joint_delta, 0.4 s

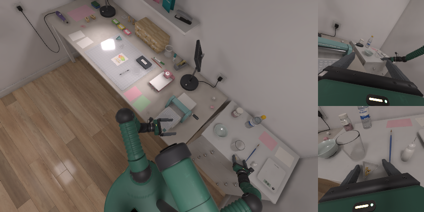R joints 18 69 0 84 122 36 28, 710 -273 19, 76 27 -59, 33 -94 0, 78. L joints 69 59 16 126 82 72 14, 447 274 170, 78 -63 -7, -59 -76 26, 110. Torso joints 680. Base. Camera 23 176 1290, 37 23 -90, 71 -70 12

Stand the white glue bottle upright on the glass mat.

R505463502530496499506493 L501500500500499500500500 B500500500
